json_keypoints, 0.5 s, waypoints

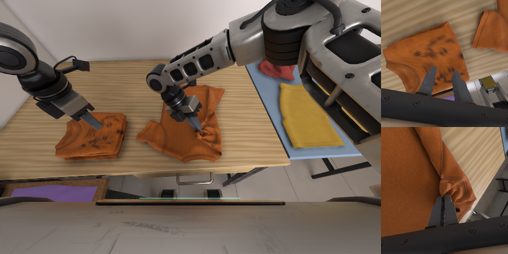R 358 -26 833, -24 -52 -82, -34 -75 57, 4. L 323 294 917, 0 0 -100, -54 -84 0, 32. Base. Head 0 58. Camera 109 0 1232, 53 0 -85, 0 -100 0
{"right": {"points": [386.6, 36.4, 931.8, 362.2, -17.0, 826.5, 354.1, -34.9, 840.1]}, "left": {"points": [322.4, 293.4, 1036.5, 308.7, 271.8, 916.4, 336.7, 315.5, 916.6]}, "base": [0.0, 0.0, 0.000], "head": [0.000, 1.013]}

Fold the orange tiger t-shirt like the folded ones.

{"right": {"points": [386.4, 45.4, 932.6, 363.1, -5.6, 825.4, 352.9, -28.3, 842.8]}, "left": {"points": [322.6, 293.8, 1036.4, 308.8, 272.1, 916.3, 336.9, 315.9, 916.4]}, "base": [0.2, 0.0, 0.000], "head": [0.000, 1.014]}
